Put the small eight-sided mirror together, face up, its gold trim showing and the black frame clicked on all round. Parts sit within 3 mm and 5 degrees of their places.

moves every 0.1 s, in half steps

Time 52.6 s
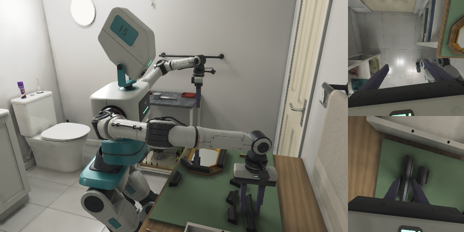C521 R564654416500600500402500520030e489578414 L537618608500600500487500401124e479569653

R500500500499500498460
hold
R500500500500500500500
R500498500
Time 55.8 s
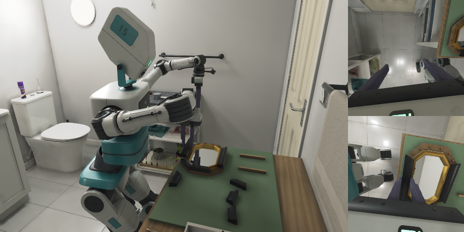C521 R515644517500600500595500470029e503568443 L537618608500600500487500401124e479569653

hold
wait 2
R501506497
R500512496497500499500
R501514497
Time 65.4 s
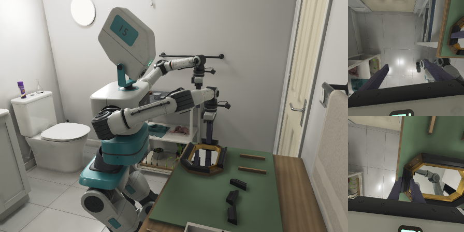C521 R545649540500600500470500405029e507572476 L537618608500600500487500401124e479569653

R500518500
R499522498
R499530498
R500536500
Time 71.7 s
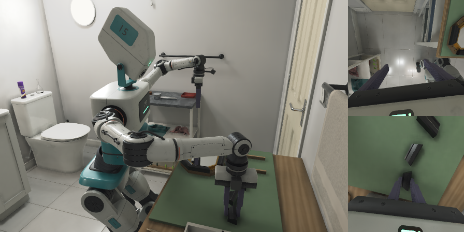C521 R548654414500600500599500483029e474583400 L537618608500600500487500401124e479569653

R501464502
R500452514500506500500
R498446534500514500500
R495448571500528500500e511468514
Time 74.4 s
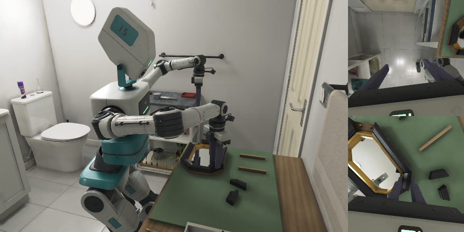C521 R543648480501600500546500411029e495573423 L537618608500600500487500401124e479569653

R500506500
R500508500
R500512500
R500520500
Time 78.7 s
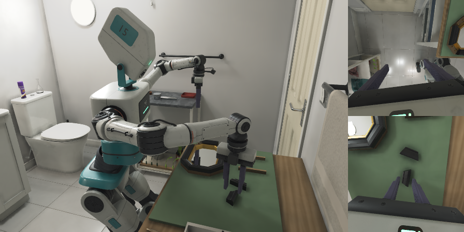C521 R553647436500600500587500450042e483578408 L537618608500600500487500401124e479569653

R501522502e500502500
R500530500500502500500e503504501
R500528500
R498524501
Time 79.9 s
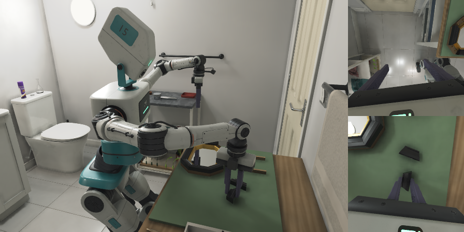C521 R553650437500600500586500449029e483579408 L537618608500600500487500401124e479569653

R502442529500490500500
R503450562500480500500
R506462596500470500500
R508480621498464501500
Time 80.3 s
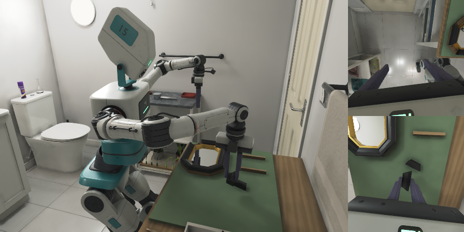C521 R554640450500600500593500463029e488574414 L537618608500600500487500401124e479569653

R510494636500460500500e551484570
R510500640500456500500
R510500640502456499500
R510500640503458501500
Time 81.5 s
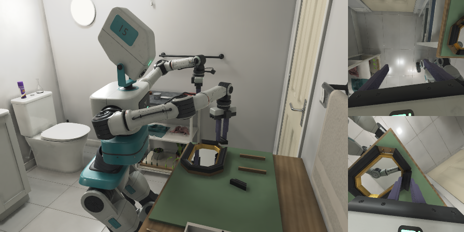C521 R559642529500600500589501545029e508577474 L537618609500600500487500401124e479569653

R503518505
hold
R499502498
hold
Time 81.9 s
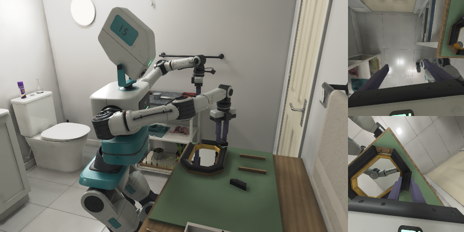C521 R559644530500600500589500545029e509579474 L537618608500600500487500401124e479569653

hold
hold
R502508499500498500500
R502514499
R500516500
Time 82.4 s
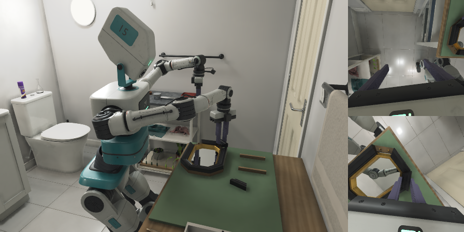C521 R560646530500600500589500546029e509580474 L537618608500600500487500401124e479569653

R497512499
R497508499
R499506498
R499506498
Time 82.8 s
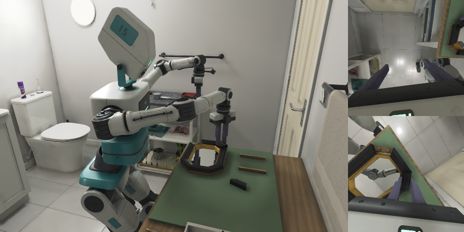C521 R559648530500600500589500546029e509580474 L537618608500600500487500401124e479569653

R499506498
R500508500
R498512501
R500520500
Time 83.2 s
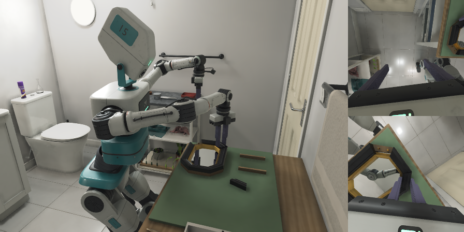C521 R559650530500600500589500546029e509581473 L537618608500600500487500401124e479569653

R500522500
R500528500
R500536500
R500536500
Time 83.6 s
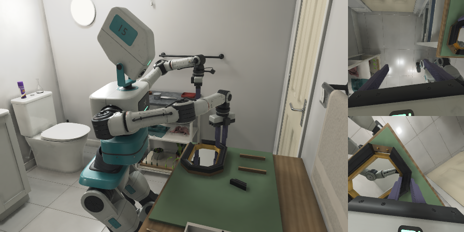C521 R559651530501600500589499546029e509582473 L536618608500600500487500401124e479569653

R500534500
R500522500
R500510500
R500502500
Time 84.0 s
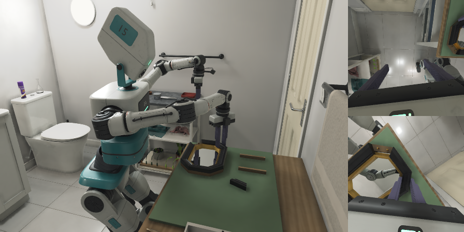C521 R559651530500600500589499546029e509582473 L537619608500600500487500401124e478569653

R500496500
R500494500
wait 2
R500498500
R500502500498500501510
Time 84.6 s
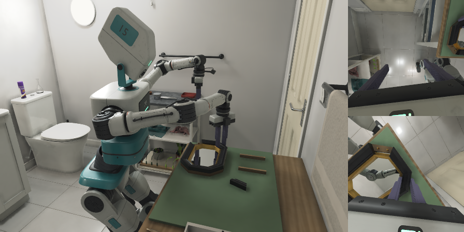C521 R559651530500600500589500546029e509582473 L537618608500600500487500401124e479569653

hold
hold
hold
hold
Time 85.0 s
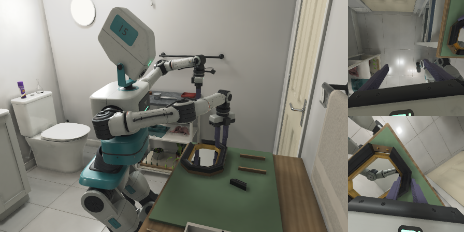C521 R559651530500600500589500546039e509582473 L537618608500600500487500401124e479569653

hold
R499500498500500500503
R499486498
R500468496
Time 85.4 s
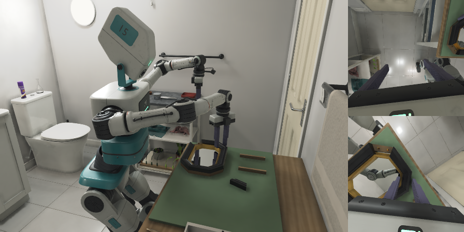C521 R559650529500600500589500546042e509581473 L537618608500600500487500401124e479569653

R502456473500496500500
R505454445501492502500
R509462409501488502500
R509476383500484500500e491476404
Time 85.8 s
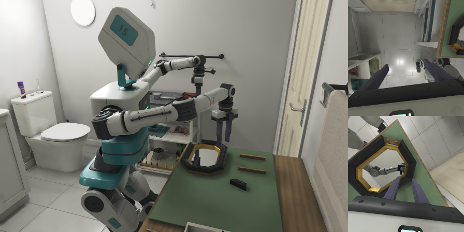C521 R560640517500600500586500551042e509576463 L537618609500600499487500401124e479569653

R510488370500482500500e485486398
R511496368498480501500
R513500367498480501500
R511502368500482500500
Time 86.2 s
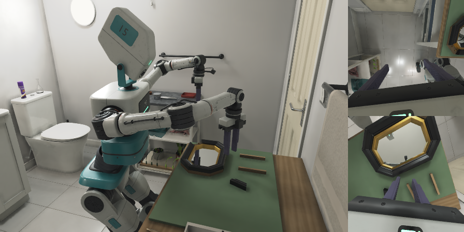C521 R563639488500600500577500563042e504575441 L537618608500600499487499401124e478569653

R510508370500482500500
R510516378498484501500
R508526400498486501500
R506532427498490501500
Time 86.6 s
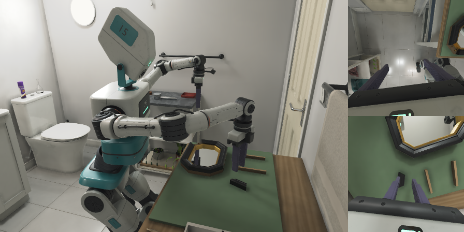C521 R565642462500600500569500573042e498578426 L537618608500600500487500401124e478569653

R504528462
R501520487500498500500
R501510497
hold
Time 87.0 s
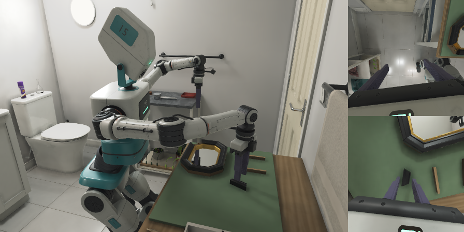C521 R565647456500600501567500574042e497581424 L537618608500600500487500401124e479569653

hold
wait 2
R501512502
R501522502
R501530502498502501500
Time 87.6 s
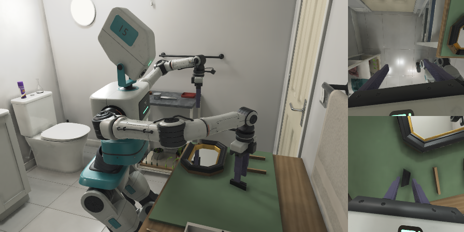C521 R565649457500600500567500574042e498582424 L537618608500600500487500401124e479569653

R501530502
R500522500
R500514500500500500460
R500508500500500500460
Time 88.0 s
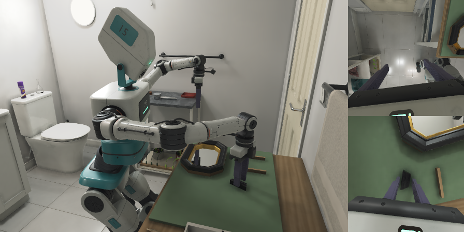C521 R566654457500600500568501574042e498584424 L537618608500600500487500401124e479569653

R500502500500500500460
hold
R500498500500500500464
R500500500
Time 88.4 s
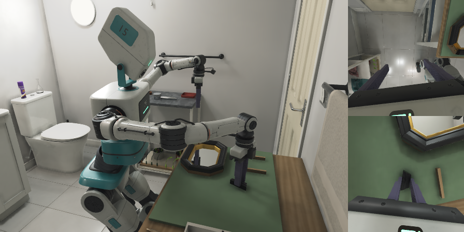C521 R566654457500600500568501574029e498584424 L537618608500600500487500401124e479569653

R500496500
R500482500
R498464501
R495452510500506500500
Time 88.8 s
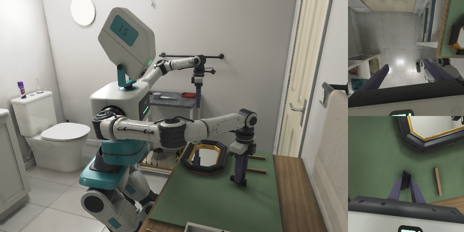C521 R565649457500600500568501573029e498583424 L537618608500600500487500401124e479569653

R490444525500516500500e497466507
R476448555500536500500
R462460583500556500500
R451478606500570500500
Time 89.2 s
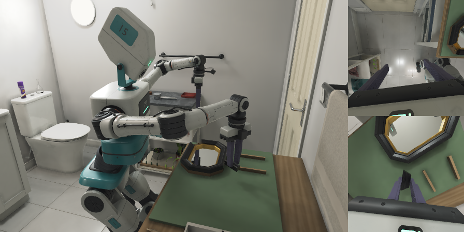C521 R559639471500600499588500547029e498576427 L537618608500600500487500401124e479569653

R445492620500580500500
R444500625500584500500
R444502625503586501500e519476557
R442500626503586501500
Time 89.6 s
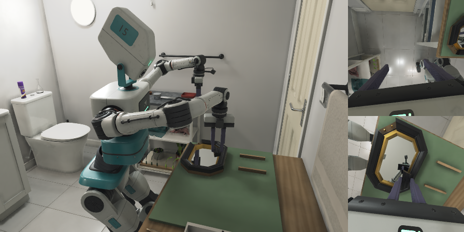C521 R546639499500600499599500485029e502571437 L537618608500600500487500401124e479569653

R442500626502586499500
R444500625502584499500
R446500621503582501500
R452502608503576501500
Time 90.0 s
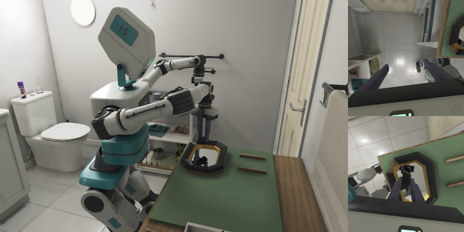C521 R534639527500600500571500430029e505566455 L537618608500600500487500401124e479569653

R459506592500564500500
R471516566500546500500
R483524541502528499500
R492522517502514499500
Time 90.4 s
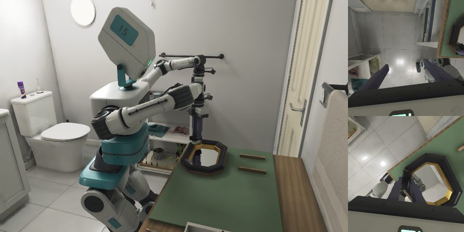C521 R528643540500600500546500411029e506565469 L537618608500600500487500401124e479569653

R498516504
hold
hold
hold
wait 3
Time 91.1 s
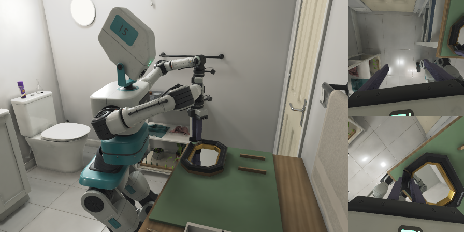C521 R528644540500600500546500411029e506566469 L537618608500600500487500401124e479569653

R503508501
R504516500502500499500
R502518499
R502514499
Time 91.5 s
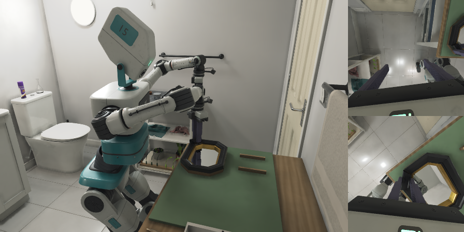C521 R529647540501600501546500411029e506567468 L537618608500600500487500401124e479569653

R502508499
R502506499
R501506497
R501506497
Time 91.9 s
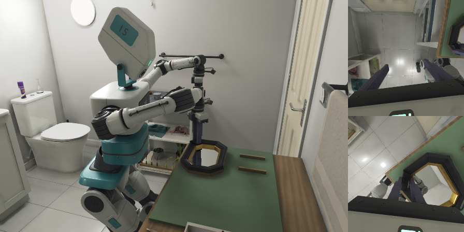C521 R529649539501600501546500411029e507568468 L537618608500600500487500401124e479569653

R500508500
R500512500
R500518500
R500522500
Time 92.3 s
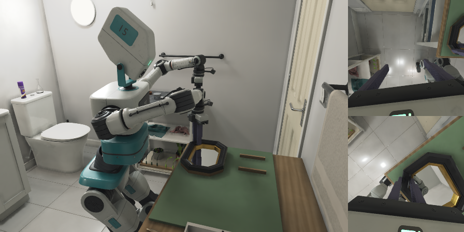C521 R529650539501600501546500411029e507569468 L537618608500600500487500401124e479569653

R500530500
R500536500
R500536500
hold
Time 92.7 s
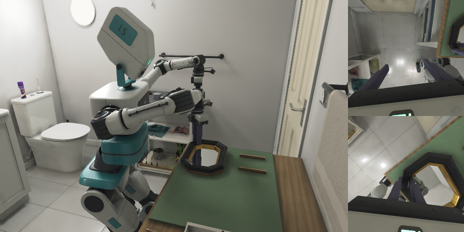C521 R529651539501600501546500411029e507569468 L536618608500600500487500401124e478569653

R500524500
R500512500
R500504500
R500496500
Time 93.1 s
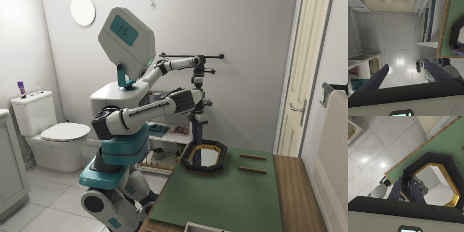C521 R529651539501600501546500411029e507569468 L537619608500600500487500401124e479569653

hold
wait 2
R500500500
R500502500499498503510
R499504498
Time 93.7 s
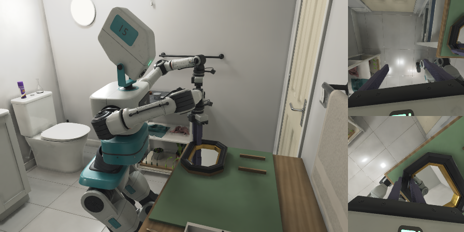C521 R529651539501600501546500411029e507569468 L537618608500600500487500401124e479569653

hold
R500502500
R500498500
R498478497500500500500
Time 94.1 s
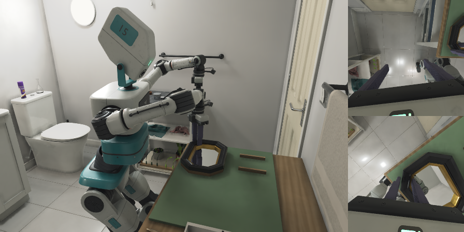C521 R529651539500600500546500411039e507570468 L537618608500600500487500401124e479569653

R498454489500500500540e490470488
R494434471500500500540
R489424453500500500520
R486428433
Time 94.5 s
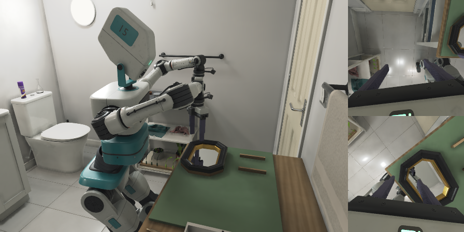C521 R528637533501600501546500411080e504562461 L537618609500600500487500401124e479569653

R483440421
R481450413
R481458410
R482466412
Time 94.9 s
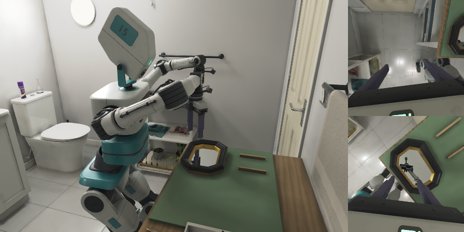C521 R524625514501600501546501411080e498556443 L537618608500600499487499401124e479569653

R483474421497500502500
R487482442
R493490462
R495496482
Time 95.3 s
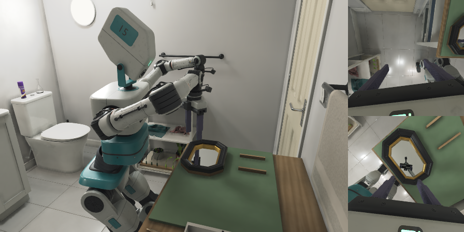C521 R521621501500600500546500411080e492556431 L537618608500600499487500401124e479569653

hold
hold
hold
hold
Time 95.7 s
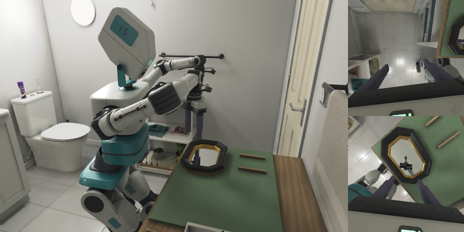C521 R521621500500600500546500411080e492556431 L537618608500600500487500401124e479569653

hold
hold
hold
hold
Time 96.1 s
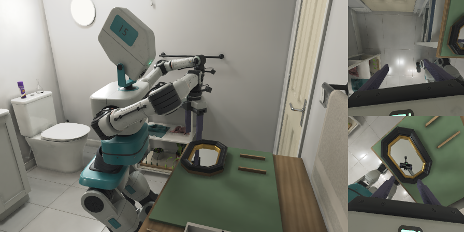C521 R521621500500600500546500411080e492556431 L537618608500600500487500401124e479569653

hold
hold
hold
hold
